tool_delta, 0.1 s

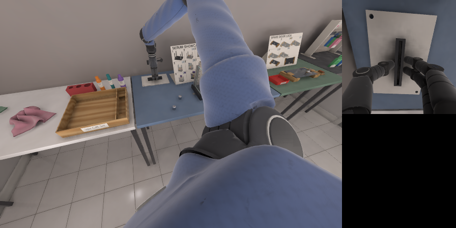R -149 562 943, 1 100 -2, 22 -2 -97, 22, tips 0 -23 176, 15 22 178, -15 21 178. Base. Head -47 48. Camera 593, 0 75 66, 100 0 0

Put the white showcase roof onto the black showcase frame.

R500500500500500500496t500505498i500496498m500496498 B500500500
